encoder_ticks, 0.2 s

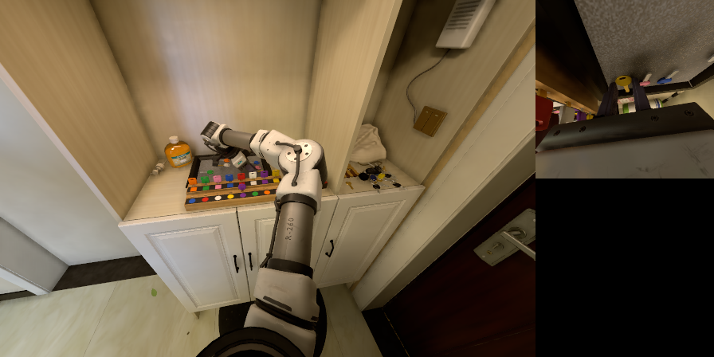R joints 33 110 -104 76 -98 100 -60, 864 -88 25, 9 -58 -81, 99 14 0, 25. Torso joints 687. Base. Head -12 38. Camera 254 -18 457, 77 -17 -61, -21 -98 0
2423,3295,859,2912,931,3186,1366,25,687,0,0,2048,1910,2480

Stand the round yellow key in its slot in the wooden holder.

2432,3301,872,2916,938,3183,1378,0,687,0,0,2048,1909,2479
